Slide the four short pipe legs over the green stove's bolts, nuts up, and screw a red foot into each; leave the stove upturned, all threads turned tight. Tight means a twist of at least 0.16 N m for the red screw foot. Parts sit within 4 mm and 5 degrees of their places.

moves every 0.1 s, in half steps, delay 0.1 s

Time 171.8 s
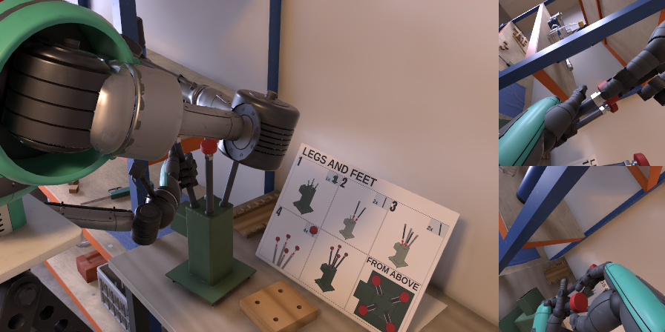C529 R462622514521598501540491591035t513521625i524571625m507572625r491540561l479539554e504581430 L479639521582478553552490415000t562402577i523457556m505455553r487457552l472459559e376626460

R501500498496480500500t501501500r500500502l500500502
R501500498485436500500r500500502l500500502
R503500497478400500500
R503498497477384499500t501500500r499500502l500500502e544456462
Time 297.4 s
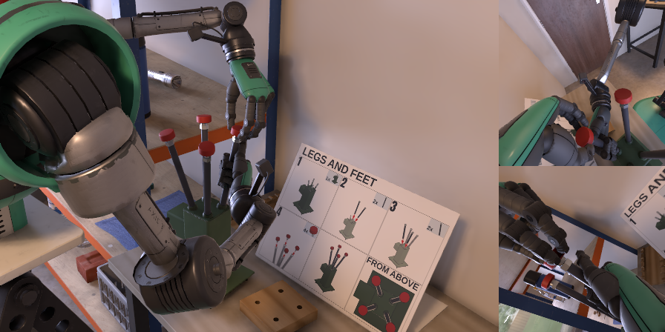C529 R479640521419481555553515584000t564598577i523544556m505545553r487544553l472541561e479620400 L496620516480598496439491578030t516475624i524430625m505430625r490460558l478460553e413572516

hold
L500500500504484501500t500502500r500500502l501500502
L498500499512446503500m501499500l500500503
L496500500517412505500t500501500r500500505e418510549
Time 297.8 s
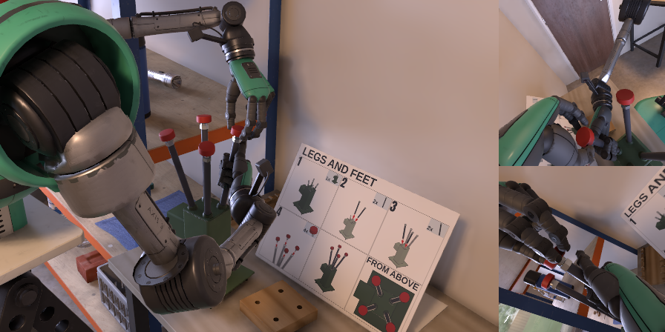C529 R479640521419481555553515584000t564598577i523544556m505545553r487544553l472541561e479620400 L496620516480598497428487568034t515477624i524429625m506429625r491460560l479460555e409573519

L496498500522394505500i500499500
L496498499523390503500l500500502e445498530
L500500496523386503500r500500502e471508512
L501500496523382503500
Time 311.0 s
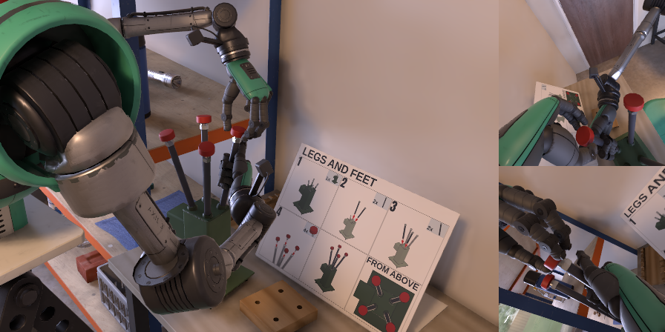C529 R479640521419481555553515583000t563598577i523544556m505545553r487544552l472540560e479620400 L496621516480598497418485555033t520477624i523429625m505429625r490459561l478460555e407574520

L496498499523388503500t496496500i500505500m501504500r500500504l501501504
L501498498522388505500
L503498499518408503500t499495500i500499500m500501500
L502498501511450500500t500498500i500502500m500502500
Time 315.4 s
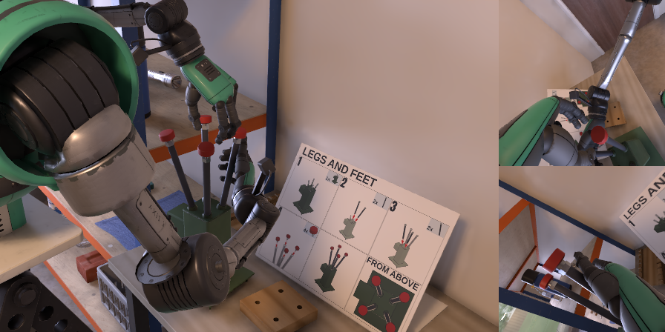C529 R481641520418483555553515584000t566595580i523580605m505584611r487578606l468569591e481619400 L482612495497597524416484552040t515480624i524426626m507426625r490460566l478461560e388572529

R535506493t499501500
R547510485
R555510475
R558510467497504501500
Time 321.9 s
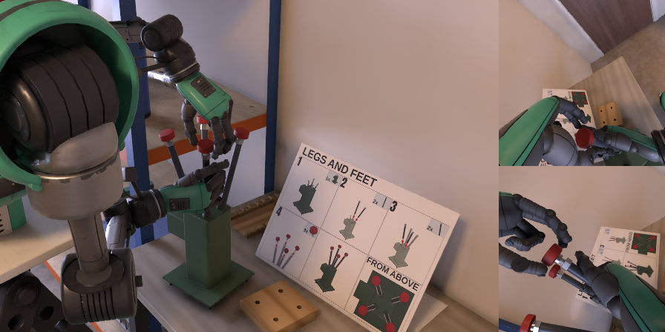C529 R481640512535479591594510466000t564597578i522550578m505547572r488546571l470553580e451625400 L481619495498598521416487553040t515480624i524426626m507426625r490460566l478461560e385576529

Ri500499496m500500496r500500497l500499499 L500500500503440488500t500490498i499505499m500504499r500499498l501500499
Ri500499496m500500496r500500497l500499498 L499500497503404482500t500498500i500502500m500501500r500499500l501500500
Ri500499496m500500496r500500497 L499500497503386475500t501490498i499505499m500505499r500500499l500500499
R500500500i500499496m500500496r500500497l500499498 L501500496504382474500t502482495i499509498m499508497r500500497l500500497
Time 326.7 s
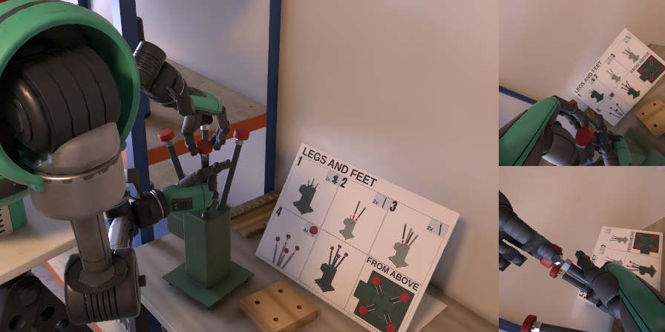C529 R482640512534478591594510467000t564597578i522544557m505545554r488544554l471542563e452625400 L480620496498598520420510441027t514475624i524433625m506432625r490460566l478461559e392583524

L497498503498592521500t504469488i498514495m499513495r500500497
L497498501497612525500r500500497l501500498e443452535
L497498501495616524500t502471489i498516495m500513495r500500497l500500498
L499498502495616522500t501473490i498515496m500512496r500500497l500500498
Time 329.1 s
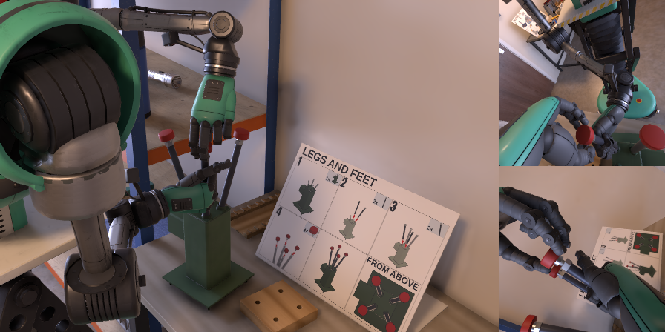C529 R482640512535478591594510467000t564597578i522544557m505545554r488544554l471542562e452626400 L480620496497598522497478598034t516478624i524428626m506428626r490460562l478460557e400567526

L496498499502382473500r500500502
L497498497502382473500r500500502
L497500497502382473500r500500502l500500501e434536508
L497498497502386473500r500500502e457554495
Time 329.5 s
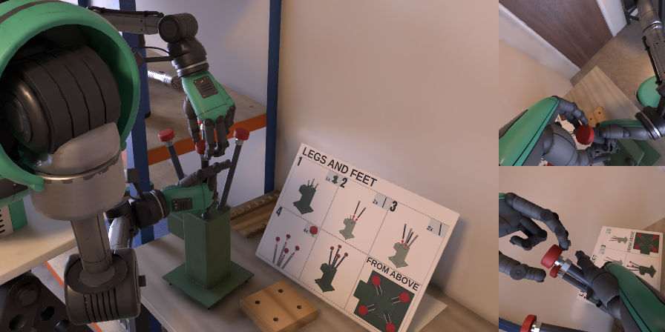C529 R482640512534478591594510467000t564597578i522544557m505545554r488544554l471542562e452625400 L480620496497598522424483563035t515478624i524428626m506428626r490460564l478460558e384570531

L499498497502386473500
L501498498504384474500l501501501
L501498498504382474500t500495500i500506500m500506500
L501498498504380474500
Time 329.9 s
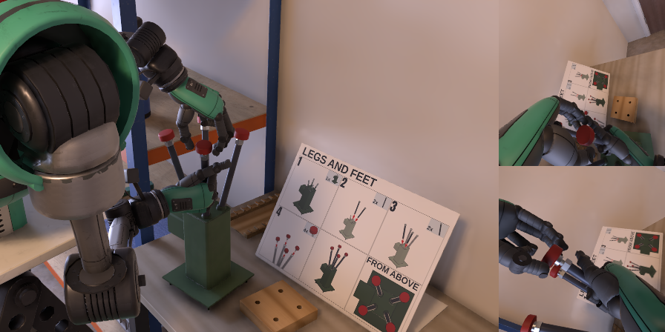C529 R482640512534478591594509467000t564597578i522544557m505545554r488544554l471542562e452625400 L480620496497598520401499489035t515478624i524428626m506428626r490460566l479461560e385580528

L499498497505404478500t500498500i500502500m500502500
Lt501491498i499504499m500503498r500500499l500500499
L496498500503510503500t502481495i499508498m500508497r500500497l500500497e495490507
L496500500500566515500t503476492i499511496m500511495
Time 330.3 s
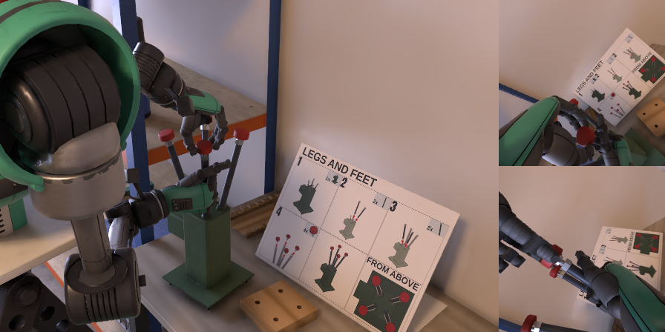C529 R482640512534478591594510467000t564597578i522544557m505545554r488544554l471542562e452625400 L480620496498598520420511442026t514474624i524433625m506433625r490460565l479461559e391585524

Rl500500498 L497500501497600523500t503478493m500510496r500500497l501500497
L497500501497614525500t501479494i498512497r500500497
L497498501495618524500m499510497r500500497l501499498
L498498499495618524500r500500497l500500498
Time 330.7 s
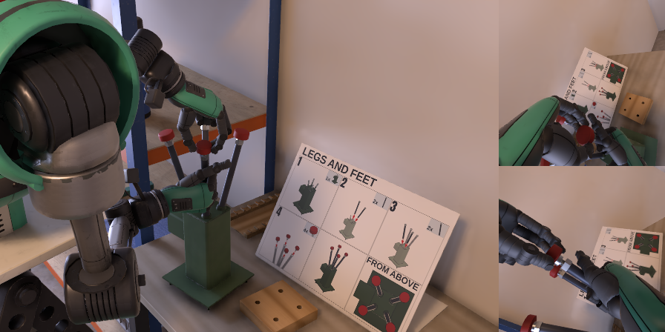C529 R482640512534478591594509467000t564597578i522544557m505545554r488544554l471542562e452625400 L480620496496598522400495504024t515473624i524433625m506434624r490460561l479461556e382577529

L499500502495616524500t500483495i499509498m500508498r500500497l500500498
L499500502495616524500t500488496i499507498m500506498l500500498
Rr500501497 L497500501495618524500t499491498i499506499m500504499r500499498l500499498
L497500501495618524500t499494498i499505499m500503499
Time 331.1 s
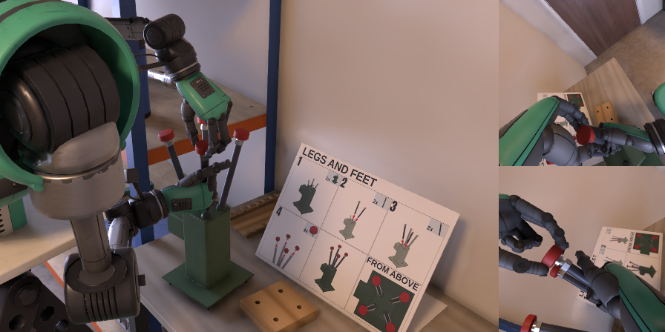C529 R482640512535478591594509467000t564597578i522544557m505545554r488544554l471542562e452625400 L480620496497598522428483567024t515473624i524433625m506434625r491460558l479461553e386573530

L499500502494618526500t499493498l500499499
L499500502496618526500r499499499l500499499e602478455
L497500501497618525500t499496499i500503499m500502499
L497500501498618525500t500499500i500501500m500501500r500500501l500501500e597468440
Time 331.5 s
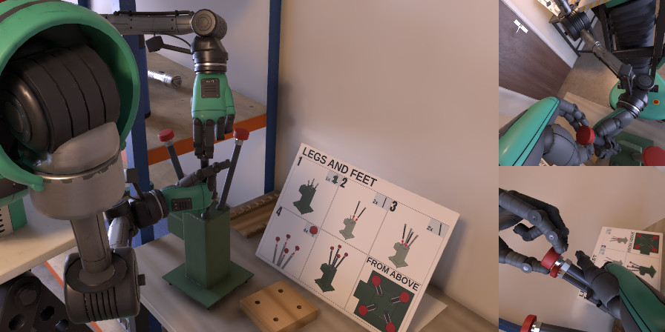C529 R482640512535478591594509467000t564597578i522544557m505545554r488544554l471541561e452625401 L480620496498598521513480597025t515473624i523433626m506433625r490459557l478459552e408569521

L497500501497596523500t500501500i500499500m500499500r501501501l500501501e580464446
L497498501499554513500t501502500i500498500
L497498501t500502500i500498500m500498500
Lt500503500i500497500m500498500
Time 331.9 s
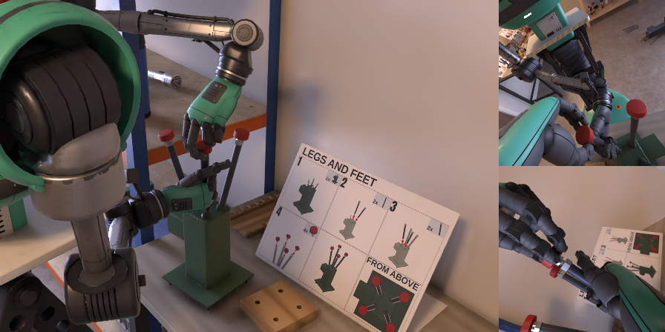C529 R482640512535477591594509467000t564597578i522544557m505545554r488544554l471541561e452625401 L480620496498598520563486576029t515475624i524431626m506431625r491460558l478460552e418565514

Lm500497500
L498500499500494500500
L498500499501460492500i500499500m500499500r500500502l501500502
L498500499503416482500l501502503e439506551
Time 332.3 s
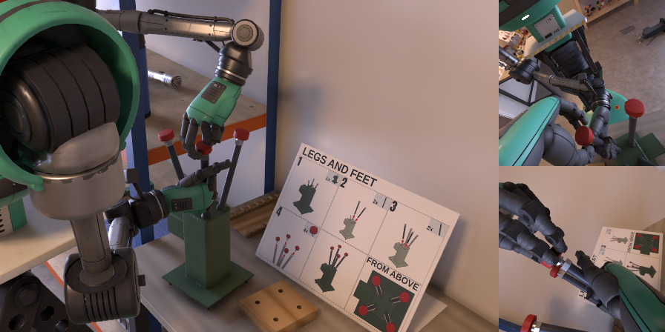C529 R482640512534477591594509467000t564597578i522544557m505545554r488544554l471541561e452625400 L480620496497598521561485578034t515477624i524428626m506428625r491460558l478460552e417565515

L497498501503388475500r499500504l500501505
L496498500503380475500m501500500
L496498500502380475500t500501500l500500503
L498498499502380473500r500500502
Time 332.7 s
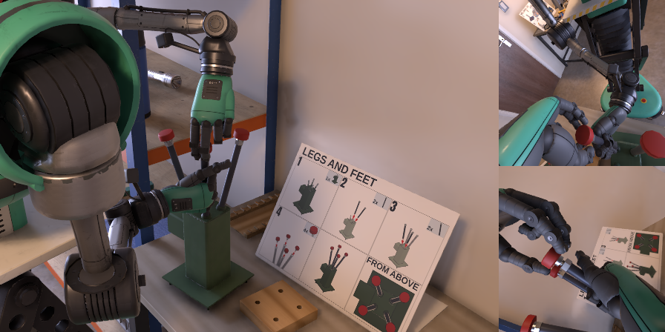C529 R482640512535478591594509467000t564597578i522544557m505545554r488544553l471541561e452625400 L480620496497598522489478597035t515477624i524428626m506428625r490460562l478461557e398567527

L498498499502384473500r500500502l501500502e411494533
L497498497502386473500r500500502e425510519
L497498497502388475500r500500502e445544504
L499498497502386473500r500500502
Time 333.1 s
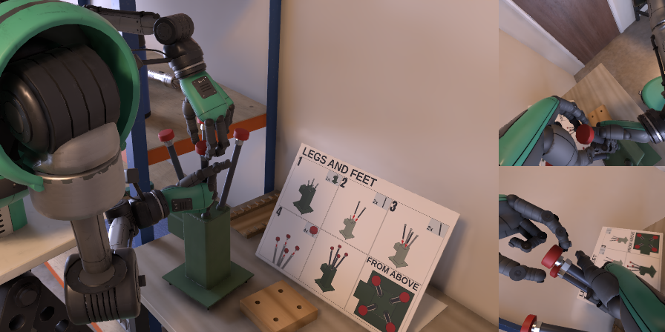C529 R482640512534478591594509467000t564597578i522544557m505545554r488544553l471541561e452625400 L480620496497598521420485558035t515478624i524428626m507428625r490460564l479461559e383570531

L499498497504384474500
L501496498504382474500i500503499m500501500
L501498498504382474500t500496500i500506499m500505500
L500498500506382474500
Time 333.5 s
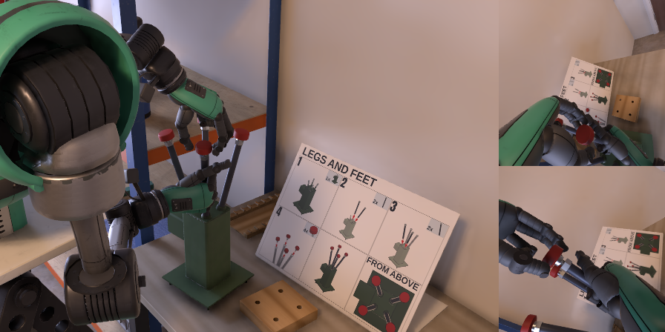C529 R482640512534477591594509467000t564597578i522544557m505545554r488544553l471541561e452626400 L479620496497598520402500483034t515478624i524429625m507429625r490460566l479461560e386579528

L499496497506416481500i500503500
L499496497503468493500t501500500i500499500
L497498501500530506500t502483496i499508498m499509497r500500498l500500498
L496498500498578516500t504468488i498515495m499516493r500500497l500500497
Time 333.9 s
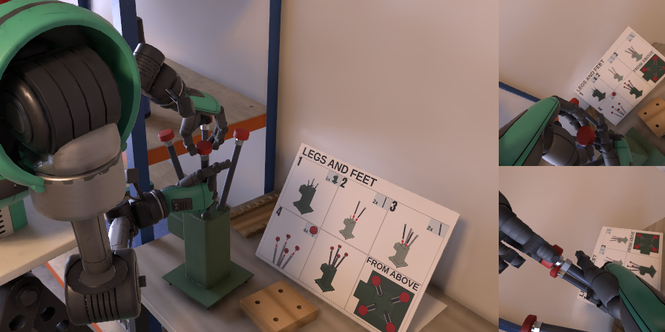C529 R482640512534477591594509467000t564597578i522544557m505545554r488544553l471541561e452626400 L480620496497598520419510443028t515475624i524432625m507433625r490460566l479461560e391583525

L496498500497608523500t504466486i498517494m499516492r500500497l501500497
L497498501497616523500t503466486i498518494m499517492r500500497l501499497e451452530
L498498499495618524500t502469488i498517495m500516494r500500497
L497498501495616524500t501473490i498514496m500513495r500500497l500500498
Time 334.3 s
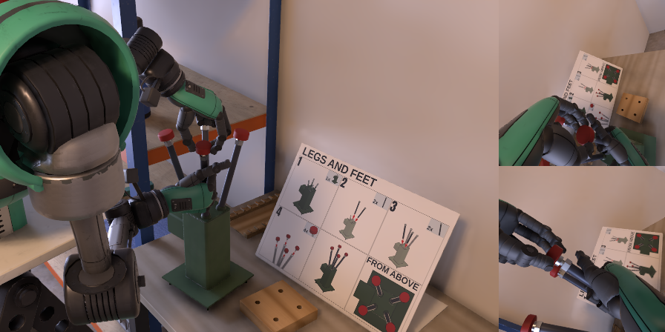C529 R482640512535478591594509467000t564597578i522544557m505545554r488544553l471541561e452626400 L479620496497598522401494510022t516472624i524433625m505435624r490460562l479460556e382574530

L497498501495616524500t501479493i498511497m500510496r500500497l500500498
L499498502495618524500t500486496i498508498m500508497l500500498
L499498502495618524500t500491498i498506499m501505499r500499497l500499498
L498498499495618524500t499494499i499504499m501504499l500499498
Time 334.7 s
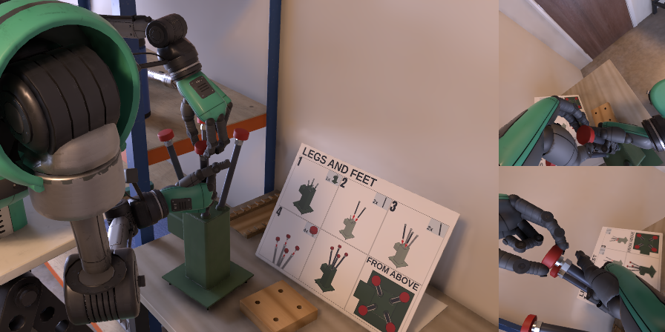C529 R481640512535478591594509467000t564597578i522544557m505545554r488544553l471541561e452626400 L480620496497598522441481578024t515472624i524433625m506434625r490460559l479460553e391571529

L498500499494618526500t499496499i499504499m500503499
L497500501496618526500m500503499r499499499
L497500501497616525500t500498500i500502500m500502500r500499500e602476444
L497500501497614525500t501500500i500499500m501500500r500500501l500500501e593462440
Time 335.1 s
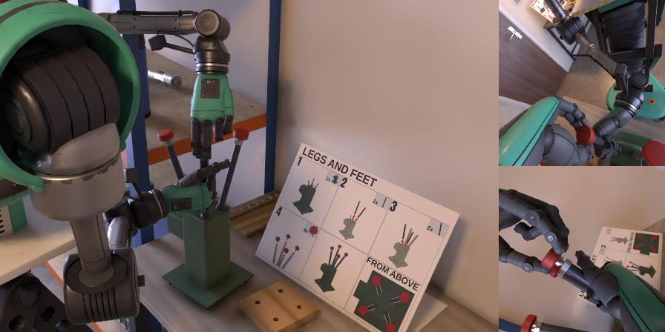C529 R481640512535478591594509466000t564597578i522544557m505545554r488544553l471541561e452626401 L480620496498598521519480596025t514473624i524432625m506433625r490459557l479459551e410569520

L497498501499584519500t501501500i500499500m500499500
L497498501501542509500t501501500i500498500m500498500e533478477
Lt501502500i500497500m500499500
Lt500503500i500496500m500497500
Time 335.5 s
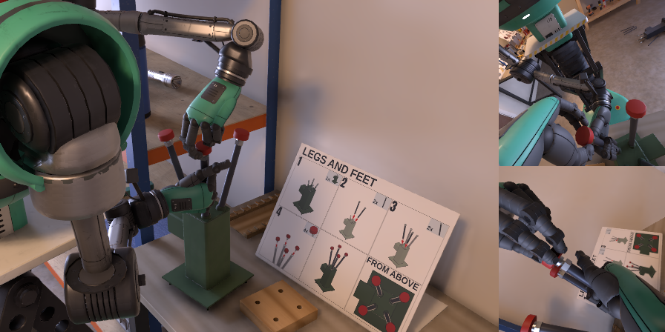C529 R482640512535478591594510466000t564597578i522544557m505545554r488544553l471541561e452625401 L480620496498598521563485576029t515475624i524431625m506431626r490459558l478459552e418564514

Lt500503500i500499500
L500500500501486498500
L500500500503444488500r500500502l500500502
L497500501504406480500r500500504
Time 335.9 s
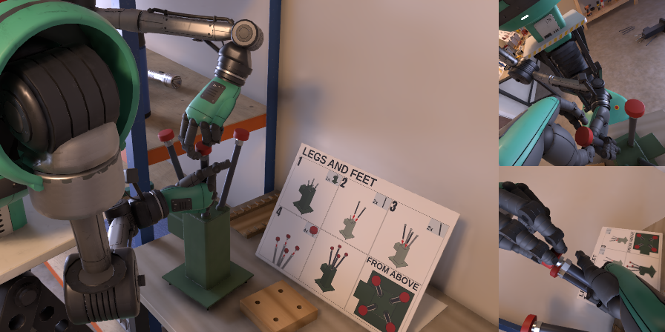C529 R482640512535478591594510467000t564597578i522544557m505545554r488544553l471541561e452625400 L480620496497598521558484580034t515478624i524429625m506429626r490459558l478459552e416565516

L495500502502386475500i500499500r500501503l501501505e405510565
L496498500502380475500r500500502
L498498499502380473500r500500502l500501504
L499498497502382473500r500500502l500500502
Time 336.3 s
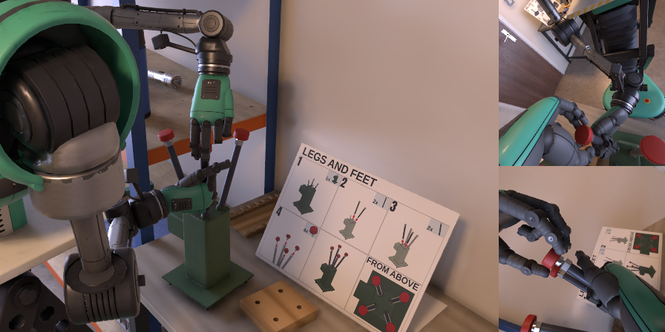C529 R482640512535478591594509467000t564597578i522544557m505545554r488544553l471541561e452625400 L479620496497598522493478597035t515478624i524428625m506428626r490459562l479460557e402566526

L498498499502384473500r500500502l500500501
L497498497502386475500r500500502e433512516
L497498497502388475500r500500502l500500501e450546501
L499498497502386473500
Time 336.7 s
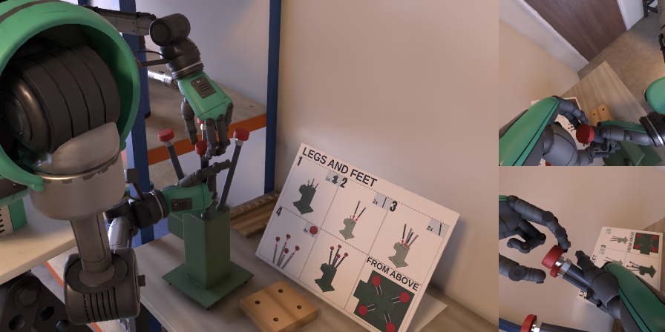C529 R482640512535478591594509467000t564597578i522544557m505545554r488544553l471541561e452625400 L479620496496598521417485553035t515478624i524428625m506428626r490459565l479461559e383570531

L500500500504384474500
L501498498504382474500t500498500i500503500m500504499r500500501
L501498498504382474500t500496500i500505500m500505499
L501496498506388474500t500496500i500505500
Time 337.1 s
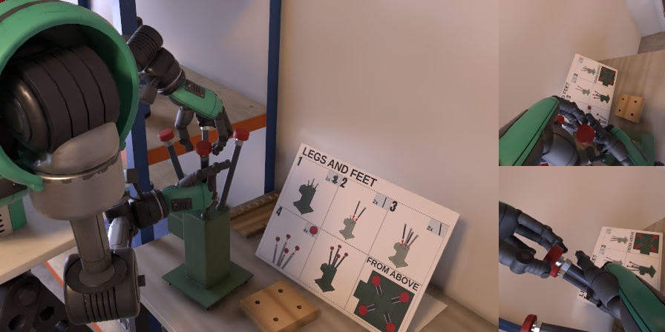C529 R482640512534478591594509467000t564597578i522544557m505545554r488544553l471541561e452625400 L479620496497598520403502477032t515477624i524429625m506431625r490459566l478461560e387579527

L501498498504430484500t500501500i500501500m500499500
L499498497503486497500t501489498i499505499m500504499r500500499l501500499
L497500501500546511500t503474492i498512496m500511496r500500497l501500497
L496500500499590519500t505463484i497518493m499517492e445460534
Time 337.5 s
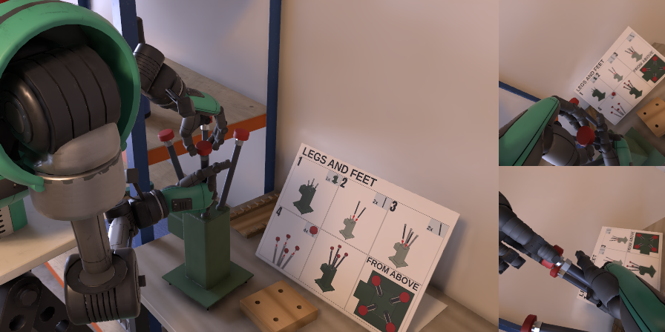C529 R482640512535478591594510467000t564597578i522544557m505545554r488544553l471541561e452625400 L480620496498598521417509445026t515474624i524433625m506434625r490459566l479461559e390582525

L497498501497612523500t503467486i498517494m499515493r500500497l500500497
L497498501495616524500t502470488m500514495r500500497
L498498499495614524500t501472489i498517495l500500498
L498498499495614522500t500477492i498514497m500511497r500500497l501499498
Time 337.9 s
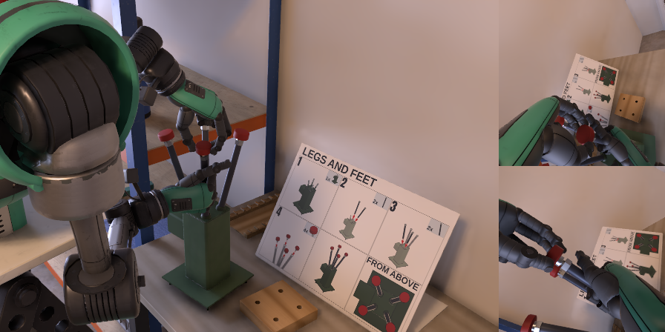C529 R482640512535478591594509467000t564597578i522544557m505545554r488544553l471541561e452626400 L479620496497598521402493516023t516471624i524433625m506434624r491460561l479460556e382573531

Rl500500498 L498498499495614524500t499483495i499510498m500508498l501499498
L497498501495616524500t499489497i499507498m500506498r499500497l500499498
L497500501494616526500t499493498i499506499m500504499l500500498
L498500499494618526500t499495499i499504499m500503499r500499498l500500498
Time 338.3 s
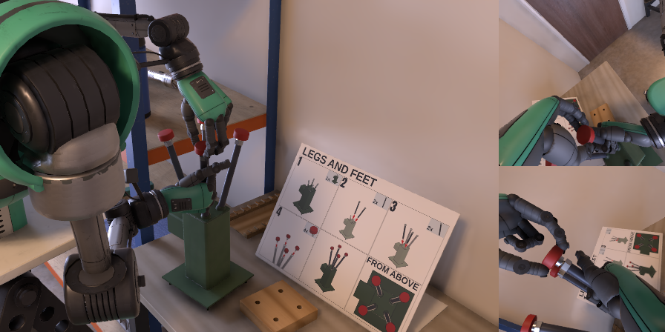C529 R481640512535477591594509467000t564597578i522544557m505545553r488544553l472541561e452626400 L479620496498598522444481581024t515472624i524432625m506434625r490460558l479459553e391570529

L498500499496618526500t499494499i499506499m500504499l500499498
L498500499497616525500i500505499l500499499
L497500501497616525500t500497500i500502500m500501500l500500501e599476443
L497500501497612525500t501500500i500499500m500499500r500501501e589470439
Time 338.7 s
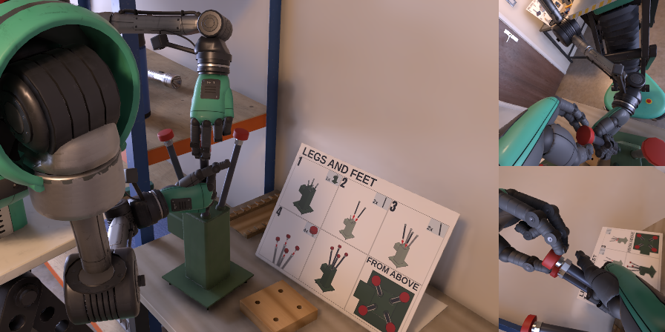C529 R481640512535478591594509466000t564597578i522544557m505545553r488544553l472541561e452626401 L480620496498598521523480595025t514473624i524433625m506434625r490459557l478459551e410568520

L497498501500576517500t501501500i500498500
Lt501501500i500497500m500498500
L497500501500506500500t500502500i500497500m500498500
L497498501500500500500t500503500i500497500m500497500
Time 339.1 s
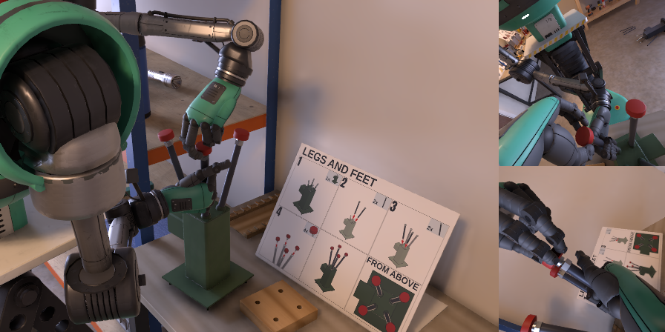C529 R482640512535477591594509467000t564597578i522544557m505545553r488544553l472541561e452625401 L479620496497598521563485576030t515475624i524430626m506431625r491460558l478459552e418565514

hold
Lr500500502l500500502
L500500500501480496500r499499505l500500503e487496512
L498500499502438486500l500500503
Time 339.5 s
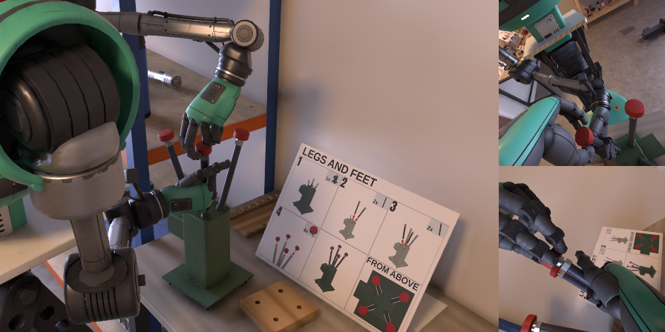C529 R482640512535477591594509467000t564597578i522544557m505545553r488544553l472541561e452625400 L479620496497598521562485577035t515478624i524428626m506429625r491460559l478459554e418565515

L497500501503400477500i500501500r500500503l501502503
L495498502502382475500r500500502l501502503e401516564
L497498501502380475500r500500502l501501503
L498498499502380473500r500500502l500500502
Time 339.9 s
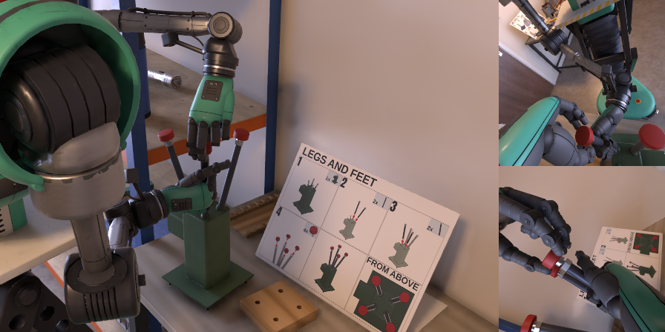C529 R482640512535478591594509467000t564597578i522544557m505545553r488544553l472541561e452625400 L479620496497598522499478598034t515478624i524428626m506429625r490459564l479461558e400567526

L498500499502382473500e405500537
L498498499502384473500r500501501l500500501
L497498497502388475500e436534509
L497498497502388475500e455558495
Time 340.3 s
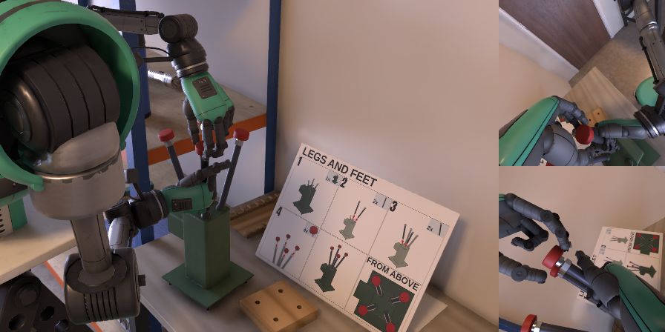C529 R482640512535478591594509467000t564597578i522544557m505545553r488544553l472541561e452625400 L479620496497598522426483565034t515478624i524429626m506429625r490460566l479461559e384569531

L498500499503386475500
L500498500504384474500
L501498498505382472500t500496500i500505500m500504500
L501498498507380473500t500495500
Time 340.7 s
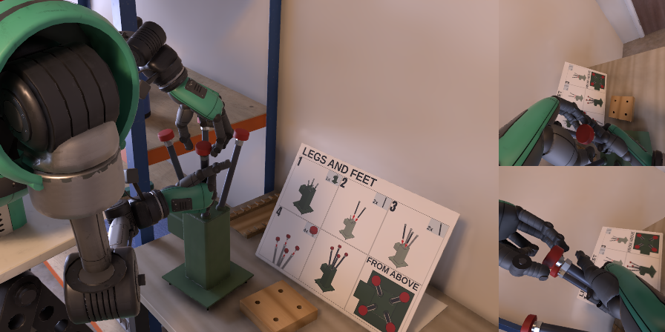C529 R482640512534477591594509467000t564597578i522544557m505545553r488544553l472541561e452625400 L479620496497598520400498493034t515478624i524429626m506429625r490460566l479461560e384579528

L501496498505396476500t500498500i500502500m500502500
L501496498503442486500t501490497i499505498m500503498r500499499l500500499
L500498500502498501500t502479494i498510497m500508497r500500497l501500497
L497500501501556513500t503474491i498513496m500510496e469472524
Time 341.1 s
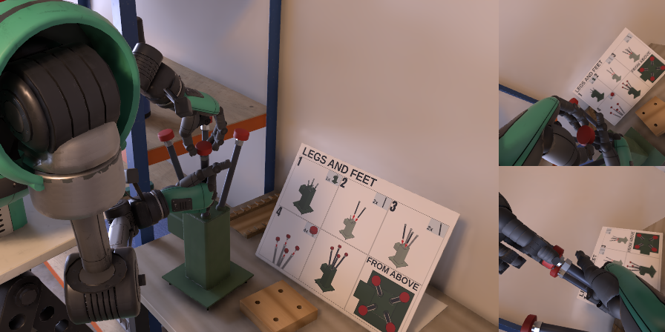C529 R482640512535478591594509467000t564597578i522544557m505545553r488544553l472541560e452625400 L480620496498598520420511442025t514473624i524432625m506433624r490460565l479461559e391585523

L497498501498594521500t504472490i498514496m500511496r500500497l501499497
L497498501497614523500t503474490m500510496r500500497
L497498501495618524500i498516496m500512496r500500497l500500498
L497498501495618524500t502476492i498514496m500511497r500500497l500500498
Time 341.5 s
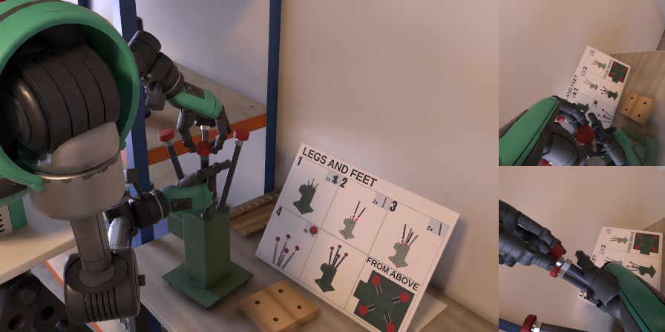C529 R482640512535478591594509467000t564597578i522544557m505545553r488544553l472541560e452625400 L479620496497598522400497501023t515471624i524432625m506434624r490460561l479460555e382577529

L500498500495616524500t502480493i499512497m500509497l500500498
L500500500495616524500t501483495i499510497m500507498r500499497l500499498
L498500499495616524500t501488497i499508498m500505499l500499498
L498500499494616526500t501492498i499506499m500503499l500499498
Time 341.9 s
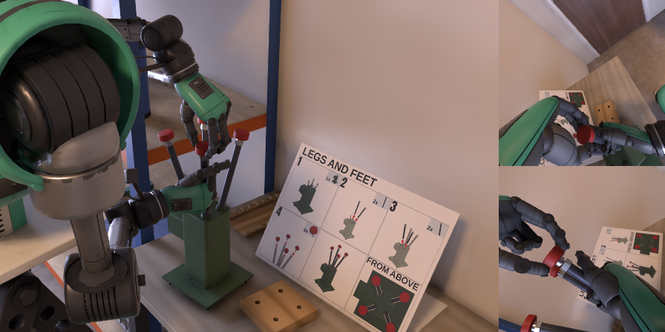C529 R482640512535477591594509467000t564597578i522544557m505545553r488544553l472541560e452625400 L480620496497598522425483565023t515472624i524432625m506434624r490460558l479460553e385573530

L498500499496618526500t501493498i499505499m500502499r500499499
L497500501497618525500l500499499
L497500501497616525500t501495499i499504499m500502500
L497500501497616525500t500499500i500501500m500501500l500500501e597472442
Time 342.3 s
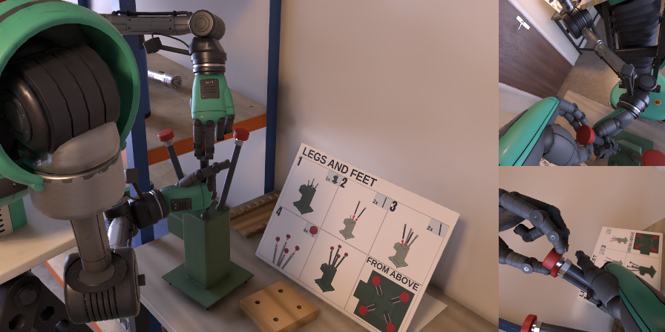C529 R481640512535477591594509467000t564597578i522544556m505545553r488544553l472541561e452625401 L480620496498598521509480597025t515473624i524432625m506433624r490458557l478458551e407570521

L497498501497604523500t500501500i500499500m500499500r500501500l500501501e582454447
L497498501499562513500t500501500i500498500
L497498501500522504500t500501500i500498500m500498500
Lt500502500i500497500m500498500
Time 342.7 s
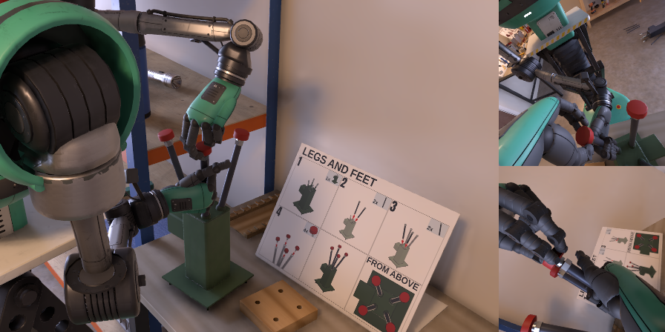C529 R482640512535477591594509467000t564597578i522544557m505545553r488544553l472541560e452625401 L480620496498598520563486577029t515475624i524431625m506432625r490459557l478459552e418564514

Lt500503500m500497500
Lr500500501
L500500500500468494500m500499500r500500504l500500502
L500500500502424484500r500501504l500501503
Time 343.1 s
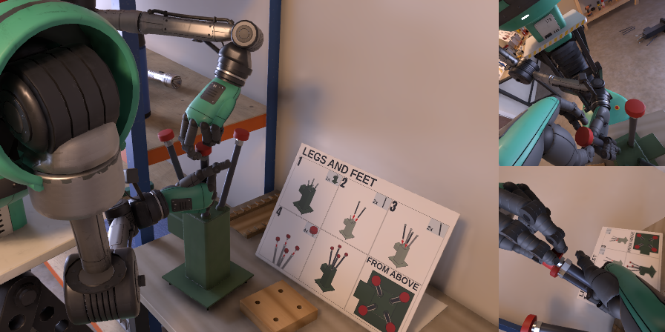C529 R482640512535477591594509467000t564597578i522544557m505545553r488544553l472541560e452625400 L479620496498598521562485577034t514477624i524428625m506429625r490459557l478459552e417565515

L497500503505392478500r500500506e413512562
L495498502504382474500m501500501l501502503
L496498500502380473500r499499503l501501503
L498498499502380473500r500500502l501501503e398504545
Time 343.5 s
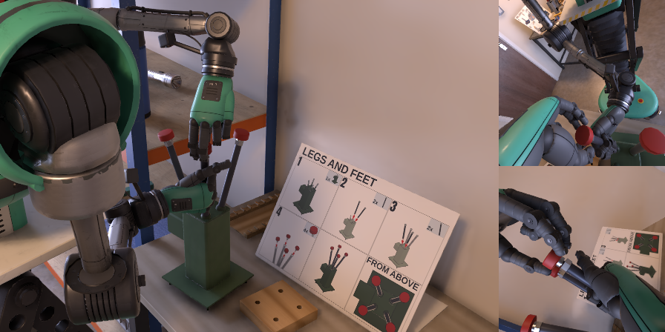C529 R482640512535478591594509467000t564597578i522544557m505545553r488544553l472541560e452625400 L479620496497597522493478597034t514478624i524428625m506428625r490460564l478461556e399567527

L498498499502382475500r500500502
L499498497502386475500l500500502e422506522
L497498497502388473500e438546505
L499498497502386473500
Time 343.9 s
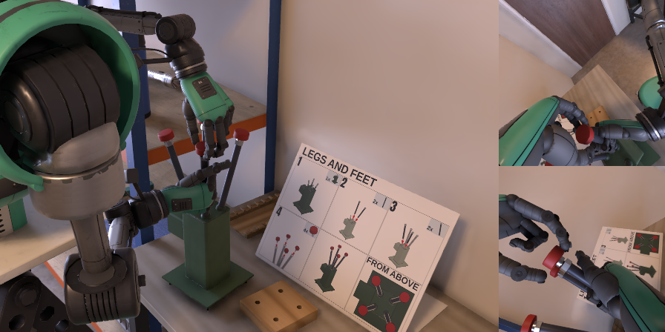C529 R482640512534478591594509467000t564597578i522544557m505545553r488544553l472541560e452625400 L479620496496598521423484561034t514478624i524428625m507429626r490460566l479462559e384570531

L498498499504384474500
L500498500504384474500
L501498498504382474500t501495500i500505500m500505500
L501498498504380474500
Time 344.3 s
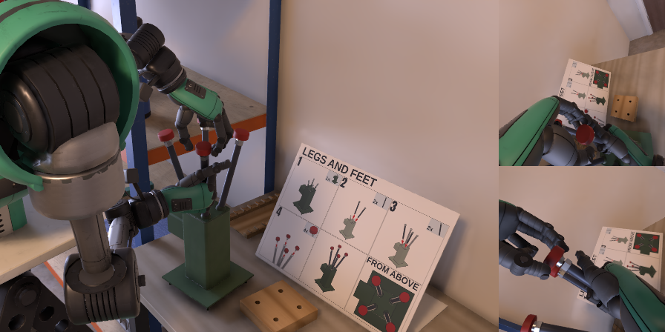C529 R482640512534477591594509467000t564597578i522544557m505545553r488544553l472541560e452625400 L479621496497598520401499487034t514478624i524429625m507429626r490460566l478461559e385579528

L501496498506408479500
L500496500504456489500t501492498i499504499m499504498r500500499l501499499
L497498501501516503500t502480494i498509497m499509496r500500497l501499498
L497498501498570516500t504473491i498513496m499512495l501500497
